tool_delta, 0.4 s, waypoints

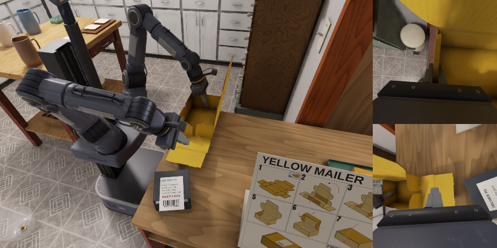R -32 569 494, 49 84 24, -24 39 -89, 0. L 68 677 834, 33 92 -21, -28 -11 -95, 9. Base. Camera 710, -4 70 71, 100 5 0

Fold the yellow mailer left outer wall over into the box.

R498555506511496507500 L500495500486500494491 B500500500
